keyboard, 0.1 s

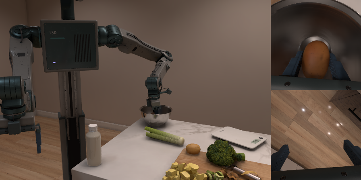R -371 387 765, 0 100 0, 94 0 33, 110. L 119 507 1434, 11 99 13, 8 12 -99, 51. Camera 552, 0 23 97, 100 0 0

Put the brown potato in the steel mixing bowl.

L> f1 x10
